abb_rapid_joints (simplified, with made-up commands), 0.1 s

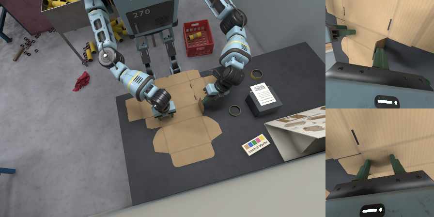R joints 92 5 -78 45 69 -83 40, 620 -79 815, 0 0 -100, 1 100 0, 56. L joints 85 24 -60 60 88 -78 27, 619 133 868, 0 -52 -85, -1 85 -52, 0. Torso joints 443. Base. Camera 985 -78 1692, -43 -1 -90, 25 96 -12
T_ROB_R: MoveAbsJ [92.4,4.8,-77.9,45.0,68.8,-83.0,39.7], v10, fine, tool0;
T_ROB_R: g_MoveTo 55.9;
T_ROB_L: MoveAbsJ [85.0,24.4,-59.6,60.3,87.7,-77.6,26.7], v10, fine, tool0;
T_ROB_L: g_MoveTo 0.0;
Set_torso [442.9];
Set_base [0.0,0.0,0.0];

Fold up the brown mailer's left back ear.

T_ROB_R: MoveAbsJ [92.0,4.6,-77.8,44.4,69.0,-82.4,39.4], v50, fine, tool0;
T_ROB_R: g_MoveTo 55.6;
T_ROB_L: MoveAbsJ [87.2,19.7,-63.7,59.1,81.9,-78.2,32.2], v200, fine, tool0;
T_ROB_L: g_MoveTo 0.2;
